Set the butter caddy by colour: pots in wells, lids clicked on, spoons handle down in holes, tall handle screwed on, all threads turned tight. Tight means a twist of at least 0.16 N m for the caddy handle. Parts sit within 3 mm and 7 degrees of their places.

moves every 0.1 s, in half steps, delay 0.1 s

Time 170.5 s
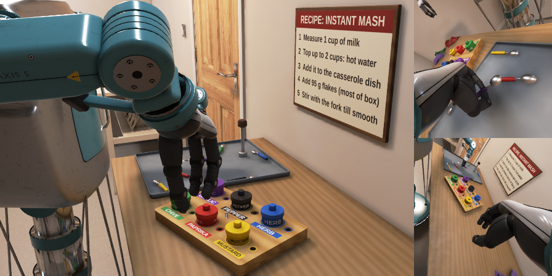C518 R493559367500600500547500588028t515526625i524568625m506569625e414512342 L488624560500600499517501598000t518465606i519444607m507455563e429560593

L542510488502562501500
L540514487503564499500
L538518488501564498500
L534526490500560500500
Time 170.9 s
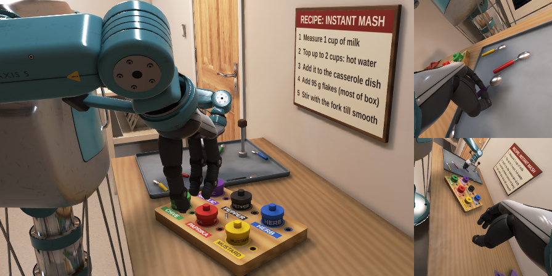C518 R493559367500600500547500588028t515526625i524568625m506569625e414512342 L495627557500600500555501583000t518465606i519444607m507455563e448560580

L524532492500550500500
L513534496503538499500
L504526500503520499500
L500514500
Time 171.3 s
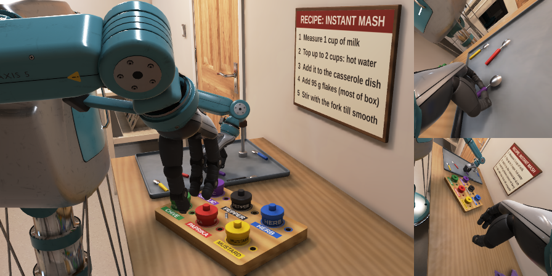C518 R493559367500600500547500588028t515526625i524568625m506569625e414512342 L500633556499600500580501561000t518465606i519443607m507455563e458558569

hold
hold
hold
Lt500496498i501504498
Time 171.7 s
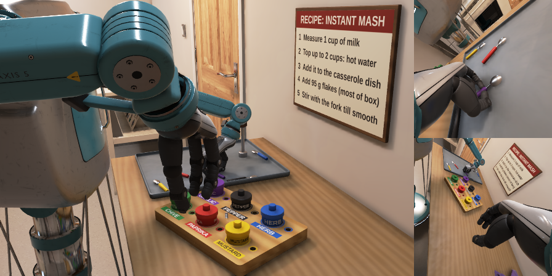C518 R493559367500600500547500588028t515526625i524568625m506569625e414512342 L500634556500600500580500560000t518465606i519443607m507455563e458558568

Lt500501500i500501500
Li500499500
Lt500501500i500498500
Lt500502501i500498500
Lt500503501i499497499
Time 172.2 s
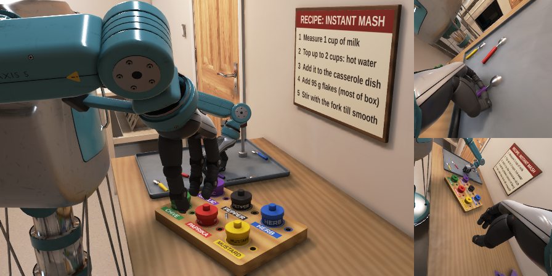C518 R493559367500600500547500588028t515526625i524568625m506569625e414512342 L500634556500600500580500560003t518466606i518442608m507455563e458558569

Lt500507500i499492500m500501504
Li499493500m500502507
Li500496501m500502507
Lt500499500m500500506
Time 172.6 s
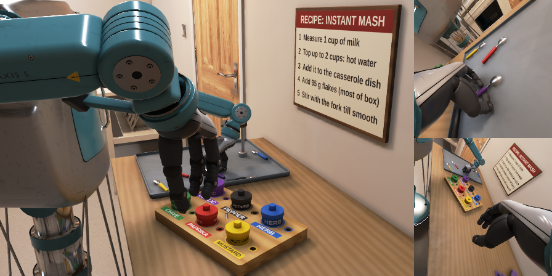C518 R493559367500600500547500588028t515526625i524568625m506569625e414512342 L500634556500600500580500560012t518473606i517434607m507457568e458558568

L502490501500496500500m500499504
L502472501502488501500m500499503
L500466500504474504500
L500480500507456508500
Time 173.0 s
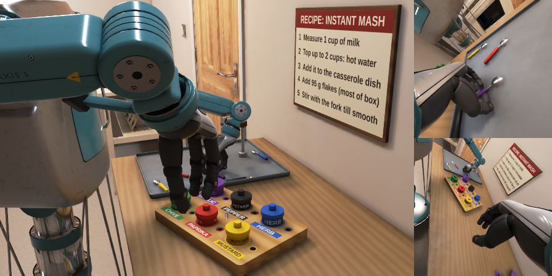C518 R493559367500600500547500588028t515526625i524568625m506569625e414512342 L500630556499600501576500565011t518472606i518434608m507457573e456558572

L500494500508442511500
L503498499507438513500
L503498499505438512500i500501500
L502496501505438512500
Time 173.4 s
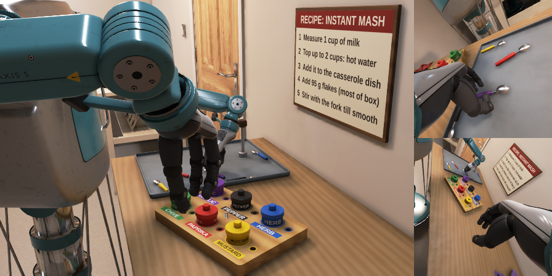C518 R493559367500600500547500588028t515526625i524568625m506569625e414512342 L500628556490599505543500590011t518472606i518434608m507457574e452560576

L501496503503440513500
L502498501500440513500e470504523
L504498502500438513500
L503498504500438513500
